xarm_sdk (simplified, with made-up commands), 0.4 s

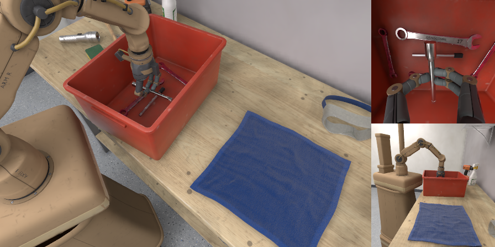R 399 141 934, 1 0 -100, 83 56 0, 4, tips 0 -11 108, 10 7 109, -10 8 109. Camera 278 -329 1448, 25 50 -83, 88 -48 -2
arm.set_servo_cartesian([398.8, 141.2, 933.7, 179.7, 0.2, 124.0])
arm.set_gripper_position(30)
arm.move_thumb(0.0, -10.6, 108.2)
arm.move_index(9.7, 7.4, 109.3)
arm.move_middle(-9.7, 7.5, 109.5)

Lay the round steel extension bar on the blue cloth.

arm.set_servo_cartesian([401.8, 159.0, 1019.6, 178.4, 0.2, 131.2])
arm.set_gripper_position(0)
arm.move_thumb(0.0, 0.7, 100.6)
arm.move_index(9.7, -1.6, 104.5)
arm.move_middle(-9.7, -1.8, 104.0)
